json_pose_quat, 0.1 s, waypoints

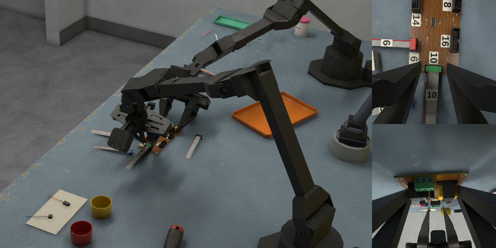R 475 92 18, 14 75 -64, -98 19 1, 46. L 497 207 26, -8 -37 -92, -98 19 1, 27. Camera 107 1370 857, 21 -82 -53, -95 -29 8
{"right": {"position": [0.475, 0.092, 0.018], "rotation": [0.325, -0.575, 0.700, 0.271], "gripper": 0.046}, "left": {"position": [0.497, 0.207, 0.026], "rotation": [0.152, 0.625, -0.756, 0.121], "gripper": 0.027}}

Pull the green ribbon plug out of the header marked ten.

{"right": {"position": [0.475, 0.092, 0.019], "rotation": [0.324, -0.575, 0.700, 0.270], "gripper": 0.036}, "left": {"rotation": [0.157, 0.626, -0.755, 0.118], "gripper": 0.006}}
